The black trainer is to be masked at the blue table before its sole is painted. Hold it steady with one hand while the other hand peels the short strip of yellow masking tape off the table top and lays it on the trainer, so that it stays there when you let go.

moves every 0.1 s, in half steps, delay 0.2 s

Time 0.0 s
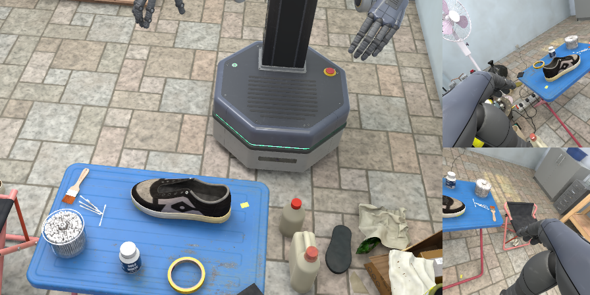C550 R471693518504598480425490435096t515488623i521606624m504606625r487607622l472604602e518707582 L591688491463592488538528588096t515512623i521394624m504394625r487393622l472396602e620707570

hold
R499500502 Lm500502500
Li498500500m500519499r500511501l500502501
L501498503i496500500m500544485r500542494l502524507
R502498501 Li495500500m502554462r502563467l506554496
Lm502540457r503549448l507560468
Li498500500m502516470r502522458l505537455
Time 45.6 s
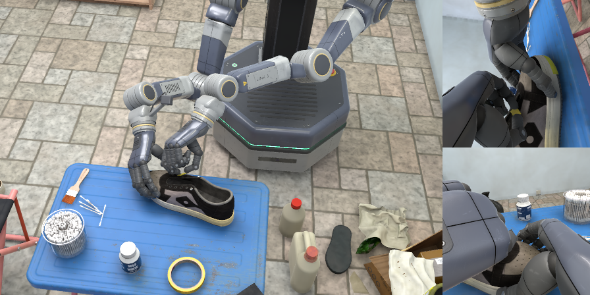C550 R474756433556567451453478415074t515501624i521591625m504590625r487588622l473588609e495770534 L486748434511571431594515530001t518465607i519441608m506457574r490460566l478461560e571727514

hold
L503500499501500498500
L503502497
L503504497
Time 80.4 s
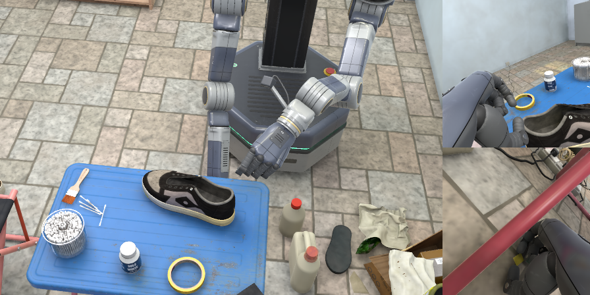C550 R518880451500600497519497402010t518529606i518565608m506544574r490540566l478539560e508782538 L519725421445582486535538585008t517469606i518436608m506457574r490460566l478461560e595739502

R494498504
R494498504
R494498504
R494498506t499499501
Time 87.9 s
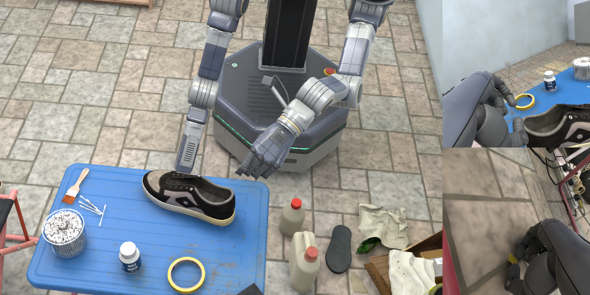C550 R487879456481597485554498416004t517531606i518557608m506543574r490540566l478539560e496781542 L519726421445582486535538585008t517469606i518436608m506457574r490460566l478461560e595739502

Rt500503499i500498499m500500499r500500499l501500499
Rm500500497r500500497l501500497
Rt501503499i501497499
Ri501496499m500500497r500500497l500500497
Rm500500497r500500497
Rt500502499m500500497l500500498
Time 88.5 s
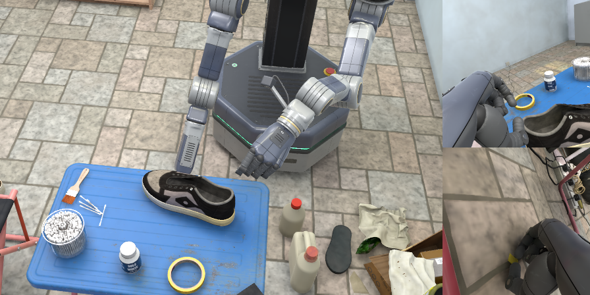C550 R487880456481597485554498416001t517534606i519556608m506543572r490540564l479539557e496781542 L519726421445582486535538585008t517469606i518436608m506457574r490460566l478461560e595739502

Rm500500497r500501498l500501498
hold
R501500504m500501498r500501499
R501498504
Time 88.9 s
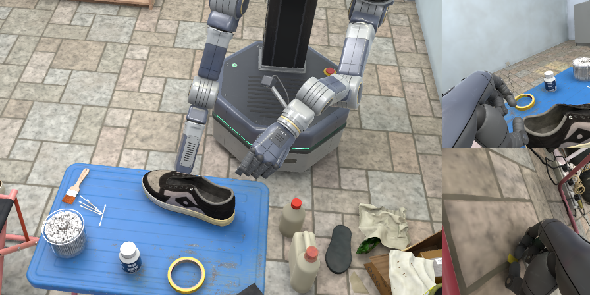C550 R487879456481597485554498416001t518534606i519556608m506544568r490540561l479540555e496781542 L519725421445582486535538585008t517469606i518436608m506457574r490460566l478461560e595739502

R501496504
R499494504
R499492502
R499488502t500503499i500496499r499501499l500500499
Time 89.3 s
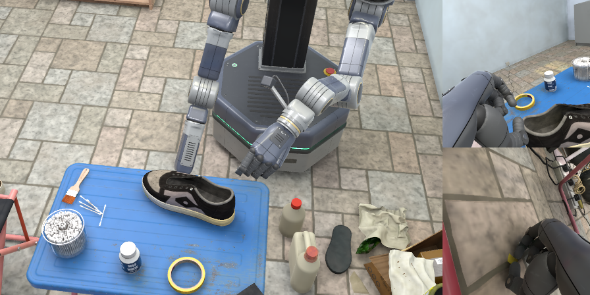C550 R487879457481597485554498416001t518534606i519556608m506545566r490541560l478540554e496782543 L519726421445582486535538586008t517469606i518436608m506457574r490460566l478461560e595739502

R497484501t500501500i500498500m500500501
R497484503t500501500r500500501l501500500
R499488502t500501500i500499500
Rt500502500l500500501
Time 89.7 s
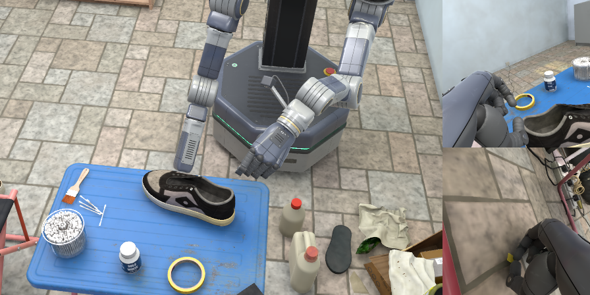C550 R486877457481597485554498416000t518536605i519551607m506544566r490542559l478540553e496783546 L519725421445582486535538585008t517469606i518436608m506457574r490460566l478461560e595739502

Ri500499500m500499501l500500501
Ri500498500
hold
R499492504t500502499
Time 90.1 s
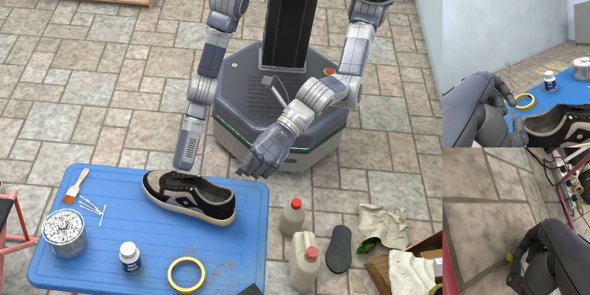C550 R486876457481597485554498416000t518537606i519551607m506544567r490541560l478540554e495784547 L519726421445582486535538585008t517469606i518436608m506457574r490460566l478461560e595739502

R497486508
R499480510
R498476512e492510531
R497478514
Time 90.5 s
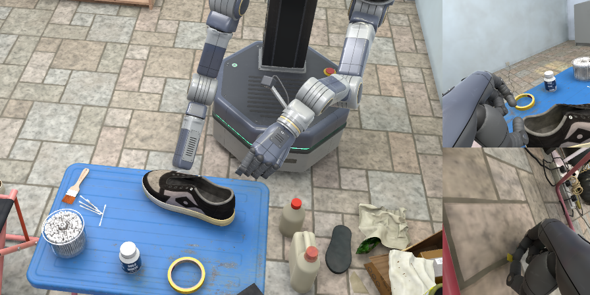C550 R486875458481597485554498416000t518537606i519550607m506543568r490541560l478540555e495785550 L519726421445582486535538585008t517469606i518436608m506457574r490460566l478461560e595739502

R497480514
R497486509
R499494504
hold
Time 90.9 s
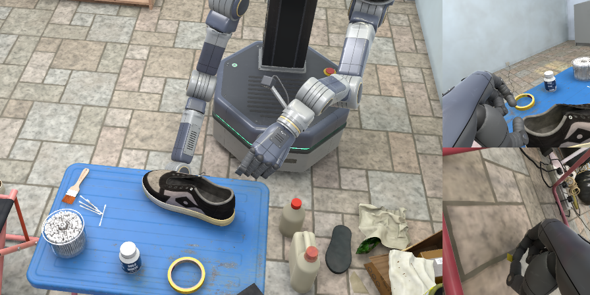C550 R485870461481597485554498416000t518537606i519550607m506543568r490541560l478540555e495787556 L519726421445582486535538585008t517469606i518436608m506457574r490460566l478461560e595739502

hold
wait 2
Lt500503505i499496506m500500505r500500501
Lt500514514i498483515m499498520r500502512l501501504
Lt502530517i499470516m498478541r498488541l501499526
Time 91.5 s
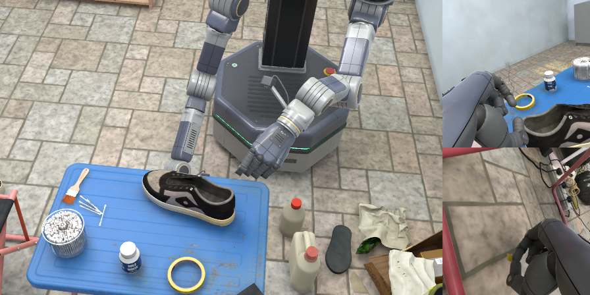C550 R485870461481597485554498416000t518537606i519550607m506543568r490541560l478540555e495787557 L519726421445582486535538585008t517469607i518436608m506457574r490460566l478461560e595739502

Lt499534512i504469509m498445544r496456553l497476546
Lt499526503i504480501m498448528r497433538l492441538
Lt497513499i504490499m500465508r500454515l493438514
Lt498506498i502495499m500483500r502478500l496464497
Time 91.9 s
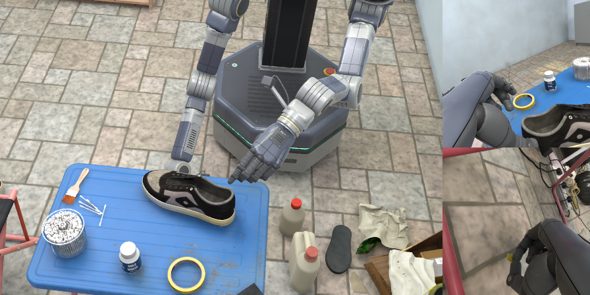C550 R485870461481597485554498416000t518537606i519550607m506543568r490541560l478540555e495787557 L519726421445582486535538585077t518503625i518401626m504421624r487434618l477450600e595739502

Lr501490498l500488495
Ll500494497
Ll501496498
R499494502498502499500 Ll500498499
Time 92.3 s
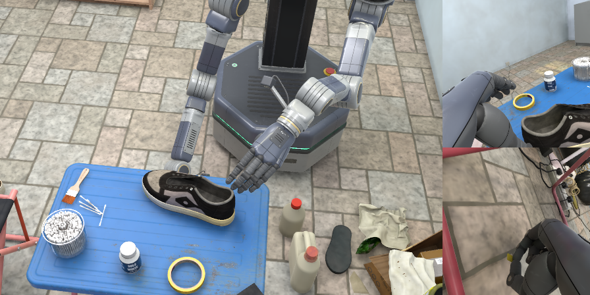C550 R485870461481597485554498416000t518537606i519550607m506543568r490541560l478540555e495787557 L519726421445582486535538585096t515512623i521395624m504395626r488395622l472399604e595739502

R498480506495504496500
R494464511494506492500 L501500503
R491450516491508489500 L502502501
R490442518488510485500 L500504500
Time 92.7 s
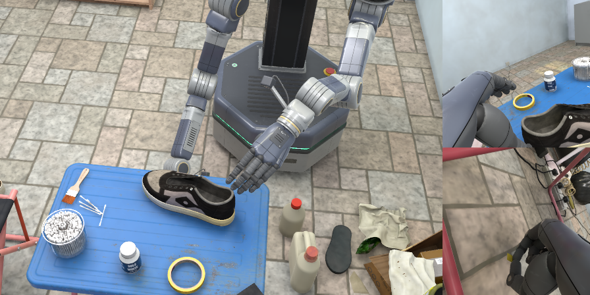C550 R485867462483597483552495415000t518537606i519550607m506543568r490541560l478540555e495788559 L519726421445582486535538585096t515512623i521396625m504394626r488393622l472396602e595739502

R489436520488512485500
R489432520488512485500 L501502503
R490432518488510485500 L502502501
R491434516490510486500i500498499 L502504501
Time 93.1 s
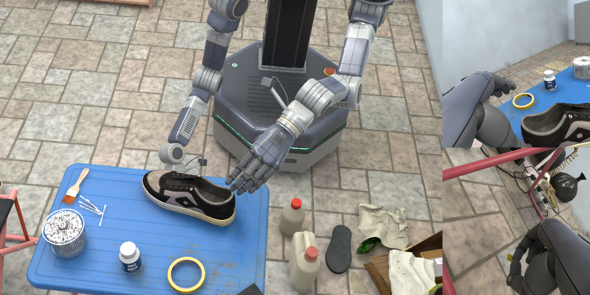C550 R483854466491597476543482412000t518537606i519550607m506543568r490541560l478540555e500791568 L519726421445582486535538585096t515512623i521396625m504394626r488393622l472396602e595739503

R489432513491510489500t500503499 L500502500
R491432514492508491500i500497499m500501499r500500499l500500499 L500502500
R491432514492508493500 L499502502
R492432512492508493500i500498499 L501504503
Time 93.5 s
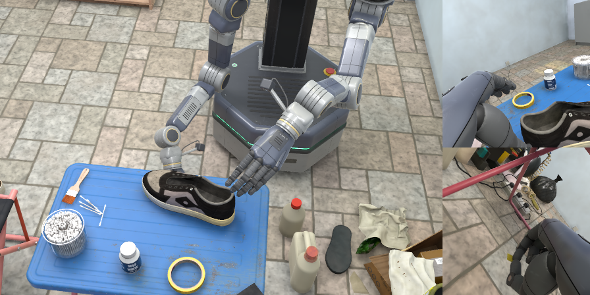C550 R481839469498595468534471411000t518538606i519550607m506543568r490541560l478540555e506793574 L519728421445582486535538586096t515512623i521396625m504394626r488393622l472396602e595740503

R490432511492508493500m500500501l501500500 L502504501
R492432512492508493500l501500501 L502504501
R492430510492510493500r500500501 L500504500
R492430510492510493500 L500504500
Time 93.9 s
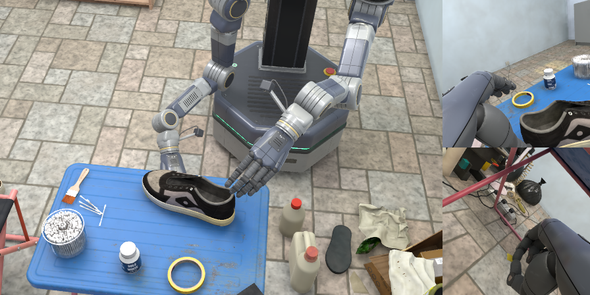C550 R479824471501593462527463411000t518538606i519550607m506544567r490541560l479540554e509793577 L519729421445582486535538585096t515512623i521396625m504394626r488393622l472396602e595741503

R492432510492508493500 L501506503
R491432509492508493500 L501506503
R491430508492508493500 L500504500
R491430508494508494500 L500504500
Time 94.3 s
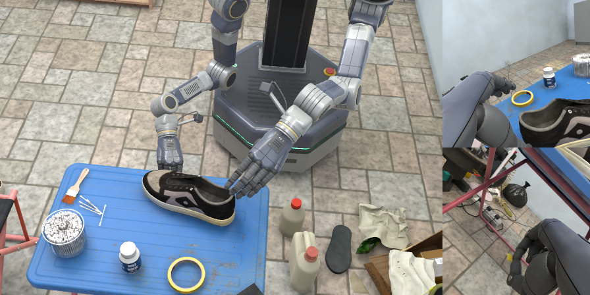C550 R477808474503590456518457412000t517538606i519550607m506544567r490541561l479540555e511793578 L519730421445582486535538585096t515512623i521396625m504394626r488393622l472396602e595741503

R491432508494508494500 L500504500
R492430506494508494500 L502504501
R492430504496506494500 L501502503
R493430502499506496500 L501502503
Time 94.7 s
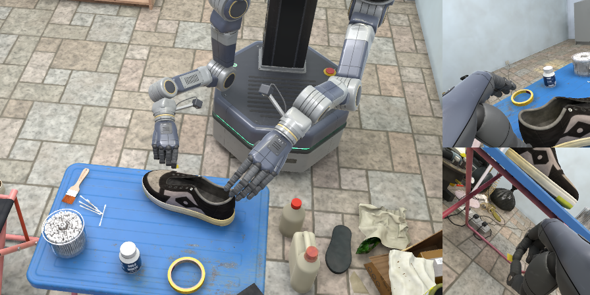C550 R475793475505587451510451413000t517538606i519550607m506544567r490541561l479540555e510793577 L519732421445582486535538586096t515512623i521396625m504394626r488393622l472396602e595742503

R493430502499506496500e460494482 L500504500
R494428500499506496500e454490480 L500504500
R492430499501506496500 L500502500
R494430498499504496500 L501502503
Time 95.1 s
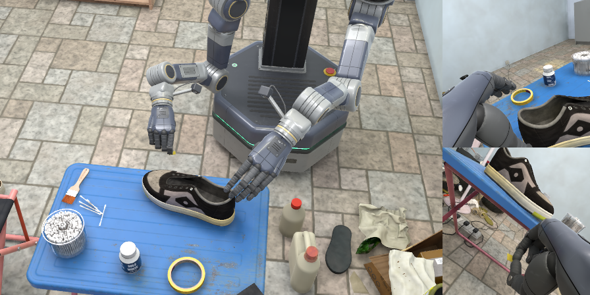C550 R473777475506587450504450414000t517538606i519550607m506544567r490541561l479540555e504792574 L519733421445582486535538586096t515512623i521396625m504394626r488393622l472396602e595743504

R493430496499504496500 L501504503
R492430491501506496500 L502504501
R494430485501506498500 L500504500
R494432481499506496500 L500504500
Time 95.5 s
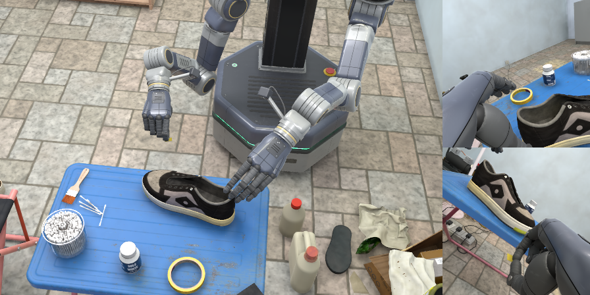C550 R472762474506587450499450413000t517538606i519550607m506544567r490541561l479540555e493789567 L518734421445582485535539585096t515512623i521396625m504394626r488393622l472396602e595743504

R494436473504506495500
R493440464508506494500 L501502503
R494446454513504494500 L501502503
R495456446515504494500 L502502501
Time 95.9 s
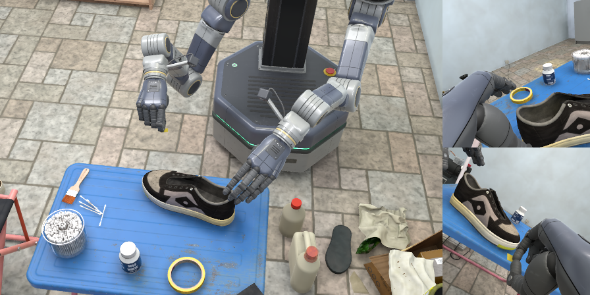C550 R470748469507588452494453412000t517538606i519550607m506544567r490541561l479540555e481781557 L518735421445582486535538586096t515512623i521396625m504394626r488393622l472396602e595744504

R497464438515504494500 L502502501
R499472434515504494500 L502502501
R499482434514506496500e482444452 L500500500
R497492438514506496500 L500502500
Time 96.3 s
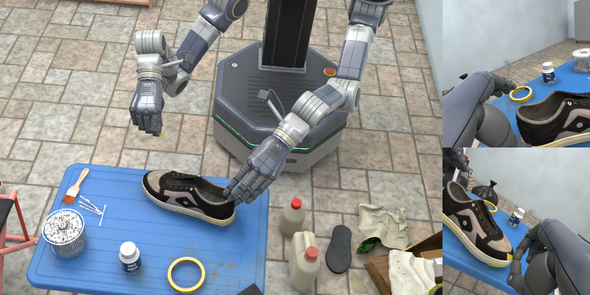C550 R469739456511592463489464408000t517538606i519550607m506544567r490541561l479540555e471768543 L518736421445582486535538586096t515512623i521396625m504394626r488393622l472396602e595744504

R499504445512504496500
R501514452510504495500t500503499i500497499r500500499 L501502503
R499518460509504497500l500500499
R501518466507502498500i500498499 L502502501
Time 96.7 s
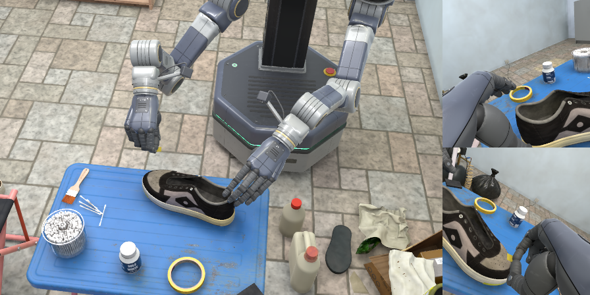C550 R469739443513595473484475405000t517538606i519550607m506544567r490541561l479540555e469756533 L518736420445582486535538586096t515512623i521396625m504394626r488393622l472396602e595745504

R503516473505502497500
R500512481505502497500l500500501 L500502500
R501506492r500500501
L501498503
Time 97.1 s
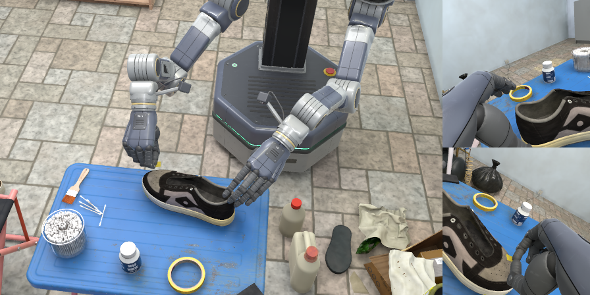C550 R468743436515596478482481404000t517538606i519550608m506544567r490541560l479540554e470753528 L518737420445582486535538585096t515512623i521396625m504394626r488393622l472396602e595745505

hold
hold
hold
hold
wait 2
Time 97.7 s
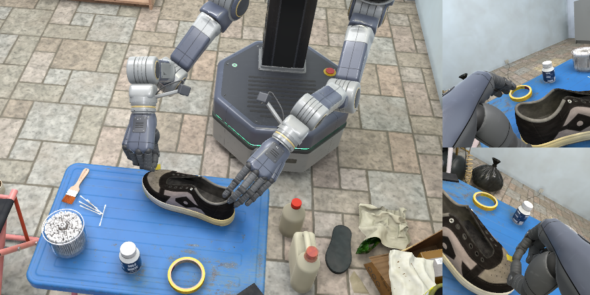C550 R468744436516596479482482403000t517538606i519550608m506544567r490541561l478540555e470752528 L518737420445582486535538585096t515512623i521396625m504394626r488393622l472396602e595745505

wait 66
R503502499497502501500 L492512499t500495502i500502501m500501500r500502500l500501501
R503506497497504503500 L482526496i500504501m500504500r500505500l500503502
R504510495497504503500 L476534496
R504508495495504503500 L476534496m500504500r500504500l500503501
R501508496495504503500 L478536495t500496501i500501500m500499500
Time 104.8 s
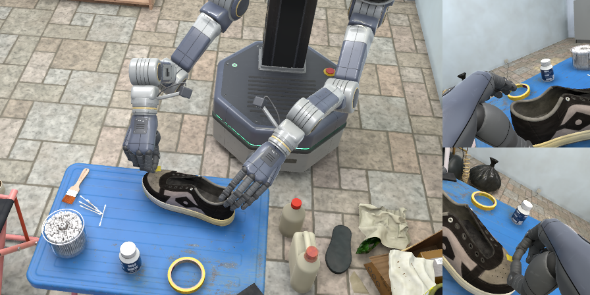C550 R469745435514596477480480404000t517538606i519550608m506544567r490541561l478540555e471753528 L515741420445582486535538585095t515508624i521399626m504397626r488397622l472398603e594746505

R503508497497504503500 L478534495t500489502i500504501m500501500
R503506497497504501500 L480528496t500498500i500501500
R503504499497504501500 L486520497t500494501i500503501m500503500
R502502501 L492510499t500506498i500498499m500501499
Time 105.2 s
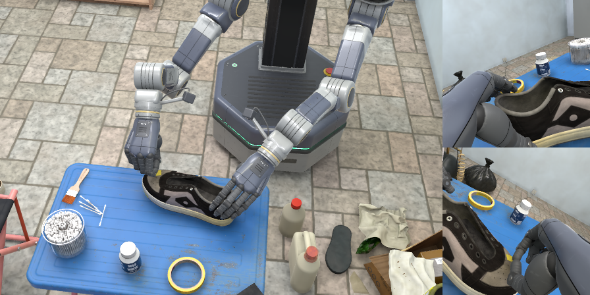C550 R469747434511596474477477405000t517538606i519550608m506544567r490541561l478540555e472756529 L510749418445582486535538585085t515501626i521402626m504398626r488399622l472400604e592746506

R502500501 Lm500501500l501502501
hold
Lt500503500
Lt500495500i500504500m500504500r500504500l500511504
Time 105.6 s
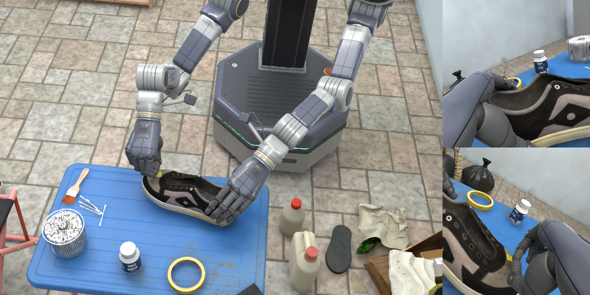C550 R469748433511596473476476406000t517538606i519550608m506544567r490541561l478540555e473757529 L508752418445582486535538585089t515505624i521401626m504400625r488399622l472401605e590745507

Lt500487500i500512500m500511500r500512500l500523504
Lt500489500i500512500m500511500r500512500
Lt500490500i500511500m500512500r500511500l500514500
Lt500489500m500512500r500512500l500505500
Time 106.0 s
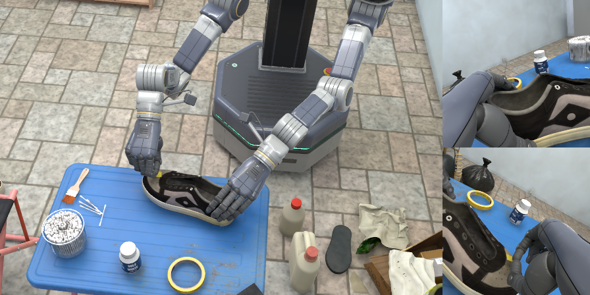C550 R469748433511596473476476406000t517538606i519550608m506544567r490541561l478540555e473757529 L508752418445582486535538585074t515497625i521409626m504408626r488408622l472419609e590745507

Lt500501500i500499500m500512500r500512500l500505500
Lt500495500i500502500m500499499r500502500l500489500
Lt500486500i500506500m500499499r500497500
Lt500478499i500509500m500500499
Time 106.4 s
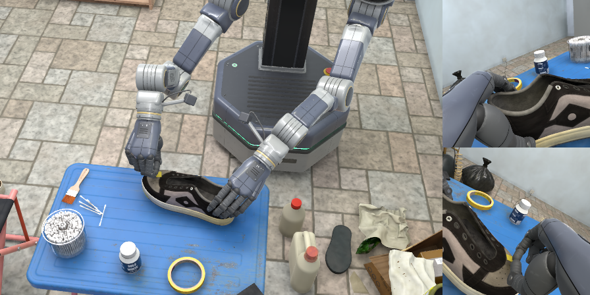C550 R469748433511596473476476406000t517538606i519550608m506544567r490541561l478540555e473757529 L508751418445582485535539585066t516496625i521413625m504417626r488421622l472428609e590745507

Lt500482499m500503500r500502500
Lt500483498i500511499m500506499r500502500l500501500
Li500512499m500507499l500502500
Lt500483498r500502499l500502500
hold
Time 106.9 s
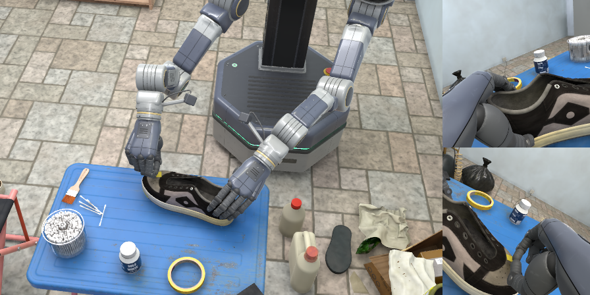C550 R469748433511596473476476406000t517538606i519550608m506544567r490541561l478540555e473757529 L508752418445582486535538586061t515491624i521415625m504416625r488418622l472417609e590745507

hold
hold
L501498503
hold
hold
Lt501483499r500502500
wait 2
R502504501
R502508501
R502508501502500501500
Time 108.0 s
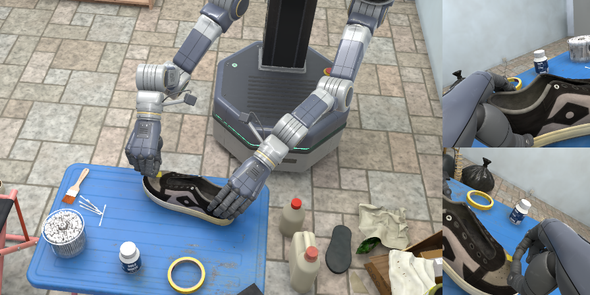C550 R469748433511596473476476406000t517538606i519550608m506544567r490541561l478540555e473757529 L508752418445582486535538586059t515490625i521415625m504416625r488419621l472418609e590745507

R503506503504500501500
R503504503504498499500
R502502501505498497500
R502500501507500498500
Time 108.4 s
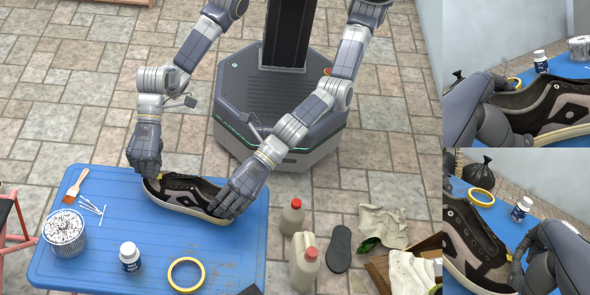C550 R469750433510596475476478405000t517538606i519550608m506544567r490541561l478540555e473758530 L508752418445582486535538586059t515490625i521415625m504416625r488419621l472418609e590745507

R504500501509498499500
R502500501509498499500
R501500503509498499500
R501500503507498498500
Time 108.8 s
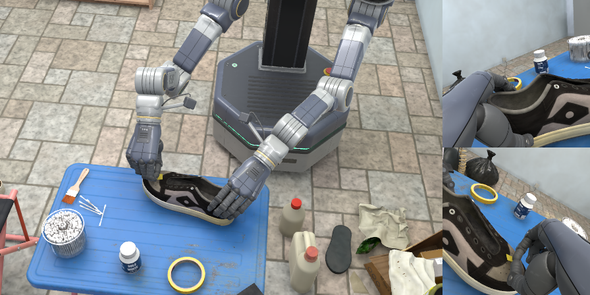C550 R469751434512597480477483404000t517538606i519550608m506544567r490541561l478540555e473755528 L508752418445582486535538586059t515490625i521415625m504416625r488419621l472418609e590745507

R502500501506500500500
Ri500499499
R502498501500500500500
Lt502484498m501505500
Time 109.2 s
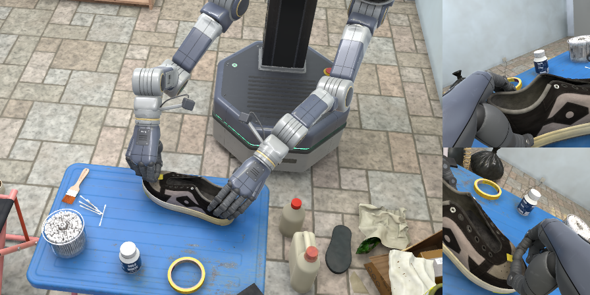C550 R470752434514598486478489403000t517538606i519550608m506544567r490541561l478540555e472753527 L508752418445582486535538586059t515490625i521415625m504416625r488419621l472418609e590745507

hold
hold
R499498502503500499500
R499498502506498500500
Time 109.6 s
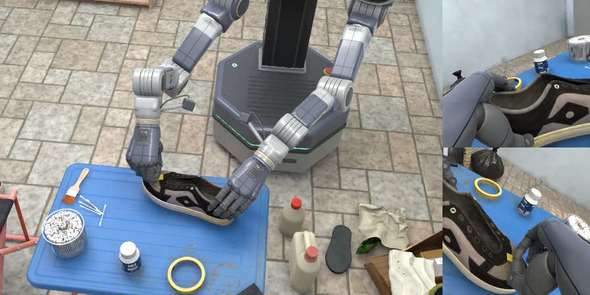C550 R470752434514598486478490403000t517539606i519550607m506544568r490541561l478540555e473753526 L508752418445582486535538586059t515490624i521415625m504417625r488420621l472418609e590745507

R502498501506498500500
R502500501507500498500
R502500501505500497500
R502498501504498499500
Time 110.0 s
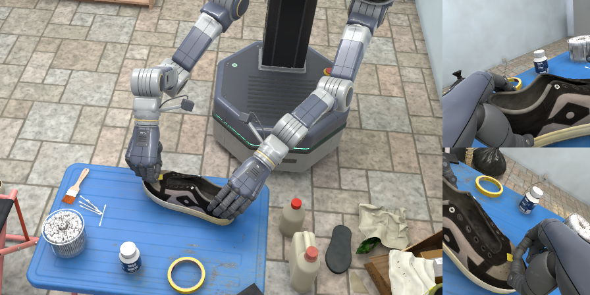C550 R469752434514598490479493403000t517539606i519550607m506544568r490541561l478540555e472751526 L508752418445582486535538585059t515491624i521416625m504417625r488420621l472418609e590746507

R502498501504498499500
R502500501504500499500
hold
R502498501
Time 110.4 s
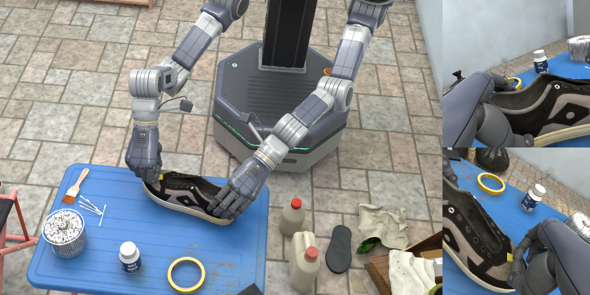C550 R470752434516599494479497402000t517539606i519550607m506544568r490541561l478540555e472749524 L508752418445582486535538585059t515491624i521416625m504417625r488420621l472418609e590746507

hold
hold
hold
R502500501502500501500
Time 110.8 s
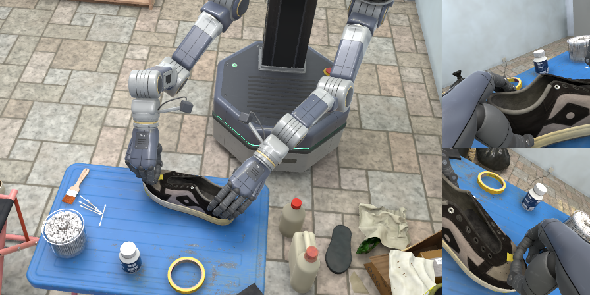C550 R470752434516599495479498402000t517539606i519550607m506544568r490541561l478540555e472748524 L508752418445582486535538585059t515491624i521416625m504417625r488420621l472418609e590746507

hold
R502500501503498499500
Ri501497499
R500500500500500500500i500498500
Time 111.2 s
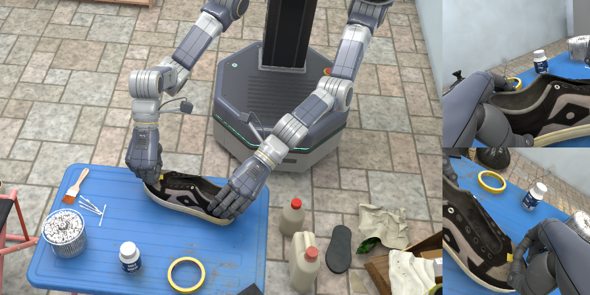C550 R470752434515599496479499402000t517538606i519550607m506544568r490541561l478540555e473748524 L508752418445582486535538585059t515491624i521416625m504417625r488420621l472418609e590745507

Ri500497499
hold
Lt503483499i499509500
hold
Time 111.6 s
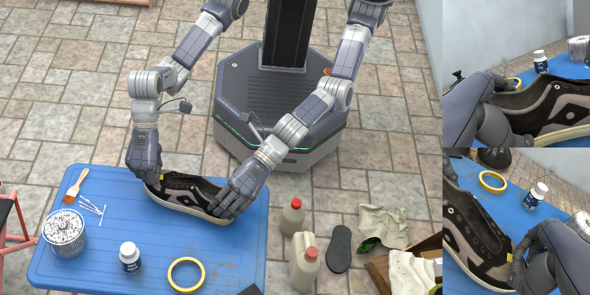C550 R470752434516599497480500402000t517538606i519549607m506544568r490541561l478540555e473748523 L508752418445582486535538585059t515491624i521416625m504417625r488420621l472418609e590745507

hold
R502500501 L502498501
Ri500499500
hold
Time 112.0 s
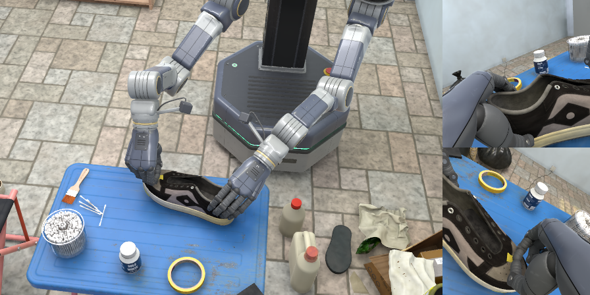C550 R470752434516599497480500402000t517538606i520549607m506544568r490541561l478540555e473748523 L508752418445582486535538585059t515491624i521416625m504417625r488420621l472418609e590745507

R501502503
hold
hold
Ri500499499
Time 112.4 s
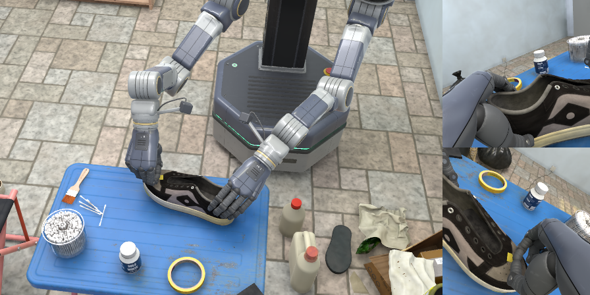C550 R470752434516599497480500402000t517538606i520549607m506544568r490541561l478540555e473748523 L508752418445582486535539585059t515491624i521416625m504417625r488420621l472418609e590745507

Rt501504498r500500499l501500499
Rm500500499
hold
Rr499500499
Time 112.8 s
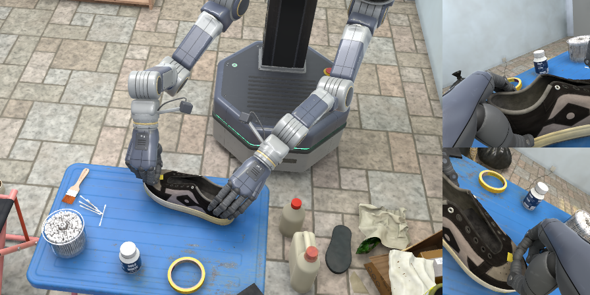C550 R470753434516599497480500402000t517538606i520550607m506544568r490541561l479540555e473748524 L508752418445582486535539585059t515491624i521416625m504417625r488420621l472418609e590745507

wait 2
R501502503t500501499i500501500m500500501r500500501l500500501
R503502505502500501500t500497500i499507501m500501503r500498503l500500502
R504500508t500495501i498510501m500501504r501497504l501498503
R504500508503500499500t500494502i498510502m500501504l501498503
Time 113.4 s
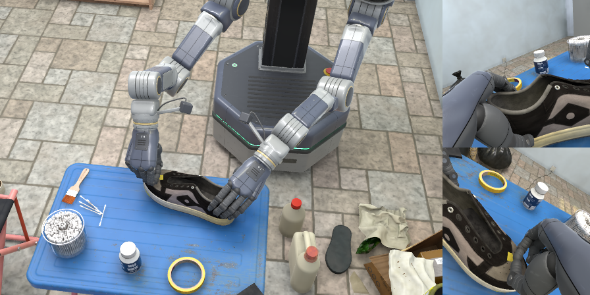C550 R470753434516599497480500402000t517539606i520550606m507544567r490541560l479540554e473748524 L508752418445582486535539585059t515491624i521416625m504417625r488420621l472418609e590745507

R502500507t500494501i499508502r500500502
Rt500494502i499506502l500500502 Lt505482498m499504499
Rt500494502m500499501r500501501
Rt500498501r500501501
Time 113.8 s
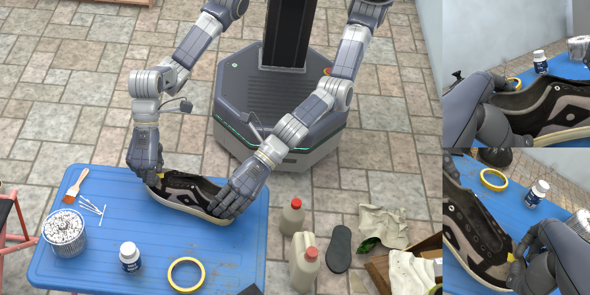C550 R470753435517599498480502402002t518536605i518560607m507545572r491539564l479538558e472748524 L508752418445582486535538585059t514491624i521416625m505417625r488420621l472418609e590745507

Rt500500499m500499502r500501502l500501501
Rt500504498i500498499m500499500r500501500l500501499
Rt500504498i500497499m500499497r500500497l501501498
Rl501500497
